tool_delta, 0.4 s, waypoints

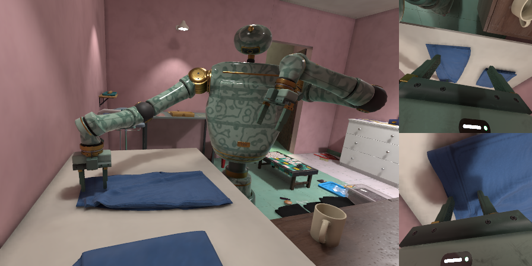R -334 359 644, 0 100 1, 91 -1 41, 55. L 248 113 703, -30 95 -8, 24 -1 -97, 110. Base. Camera 1227, 2 22 97, 100 -7 0

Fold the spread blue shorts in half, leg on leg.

R500502506501500500500 L500500500 B500500500
